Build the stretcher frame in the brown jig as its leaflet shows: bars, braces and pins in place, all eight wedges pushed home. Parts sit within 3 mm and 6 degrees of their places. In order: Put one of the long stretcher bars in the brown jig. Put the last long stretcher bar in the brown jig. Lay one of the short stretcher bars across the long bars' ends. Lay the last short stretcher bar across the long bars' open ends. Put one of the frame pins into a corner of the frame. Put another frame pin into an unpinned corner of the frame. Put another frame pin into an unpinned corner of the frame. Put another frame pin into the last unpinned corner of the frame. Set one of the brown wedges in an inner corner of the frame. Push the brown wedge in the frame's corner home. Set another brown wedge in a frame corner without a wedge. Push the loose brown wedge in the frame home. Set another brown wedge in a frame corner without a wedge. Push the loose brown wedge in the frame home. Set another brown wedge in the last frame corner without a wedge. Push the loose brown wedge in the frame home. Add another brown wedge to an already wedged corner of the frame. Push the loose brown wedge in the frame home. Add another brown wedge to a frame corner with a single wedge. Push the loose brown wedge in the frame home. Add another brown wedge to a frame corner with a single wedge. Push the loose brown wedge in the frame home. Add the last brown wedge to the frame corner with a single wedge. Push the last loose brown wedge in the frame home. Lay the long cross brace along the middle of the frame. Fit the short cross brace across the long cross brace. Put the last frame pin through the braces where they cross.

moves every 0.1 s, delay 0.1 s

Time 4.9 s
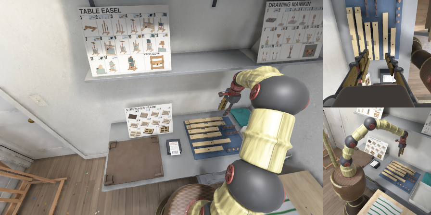C549 R612669393500600500512500401045e575554306

hold
R499500499
R499503498e501508504
R498507498e501513504
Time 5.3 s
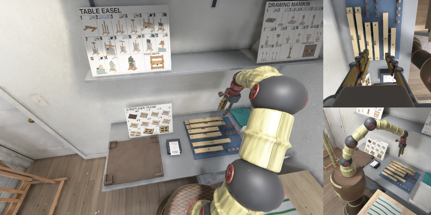C549 R612670394500600500512500401045e575555306

R498512498e501519505
R499516499e501522504
R499520499e501525505
R499523499e501526506
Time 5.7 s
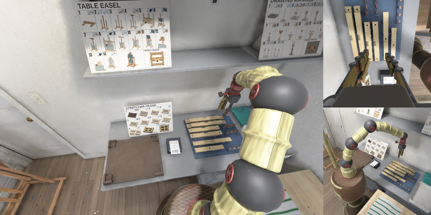C549 R612670394500600500512500401045e575556307

R499524498e501526506
R499522498e501525505
R499519498e501524505
R499517499e501523504
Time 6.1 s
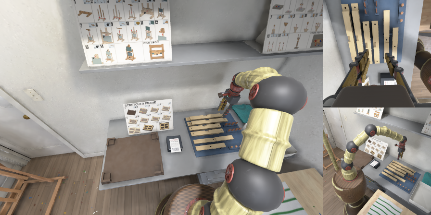C549 R612671394500600500512500401045e575555307

R498518499e501523505
R498518499e501523505
R499517498e501523504
R499516498e501523504
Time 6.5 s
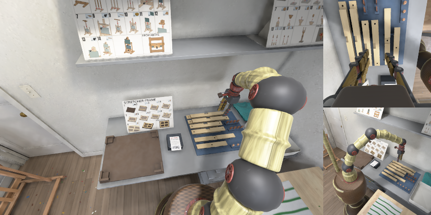C549 R612671394500600500512500401045e575555307

R499517499e501523504
R499519499e501524505
R499519499e501524505
R499517499e501523504
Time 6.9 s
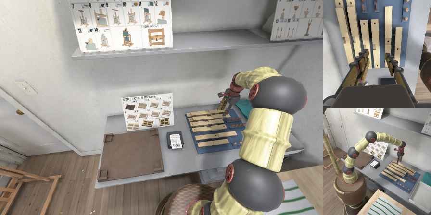C549 R612671394500600500512500401045e575556307

R499516499e501522504
R499516498e501522504
R499518498e501523504
R499519499e501524505
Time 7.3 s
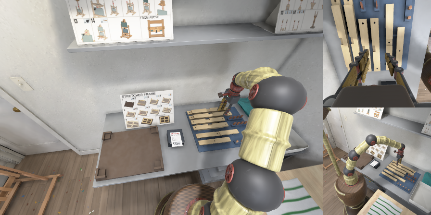C549 R612671394500600500512500401045e575556307

R499518499e501523505
R499517499e501522504
R499517499e501522504
R499516499e501522504
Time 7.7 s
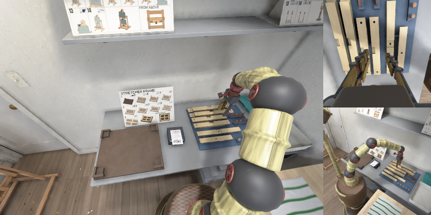C549 R612671394500600500512500401045e575556307

R499516499e501522504
R499516499e500522504
R499517499e501522504
R499516499e501521504
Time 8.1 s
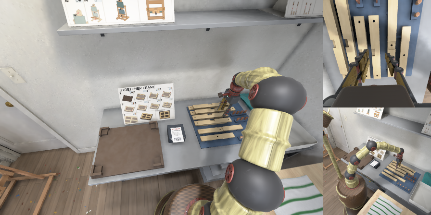C549 R612671394500600500512500401045e575556307

R499515499e500520504
R499511499e500519503
R499507498e500516502
hold
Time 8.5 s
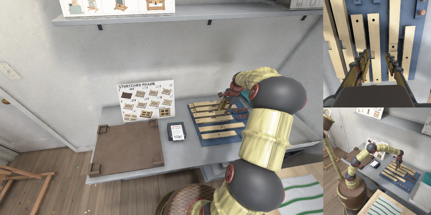C549 R612670394500600500512500401045e575555307

R499499499
hold
hold
hold
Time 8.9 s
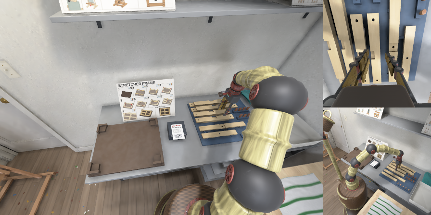C549 R612669394500600500512500401045e575555307

R499486499
R500475501
R503477511
R508491522
